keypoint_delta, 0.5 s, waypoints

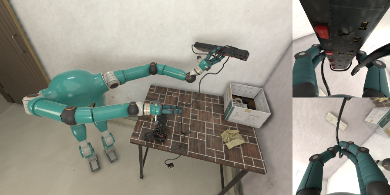R 167 601 545, 100 -4 -9, 9 60 80, 0, tips 0 -11 146, 12 3 146, -12 6 148. L 439 438 871, 63 -77 7, -68 -59 -44, 62, tips 0 38 145, 12 -41 146, -12 -41 146. Camera 972, 0 68 73, 100 0 0

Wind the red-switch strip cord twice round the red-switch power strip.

R494483494499494500500496498t500529483i500480488m500474485 L504559527471499464457450472t500470492i500526495m500525495
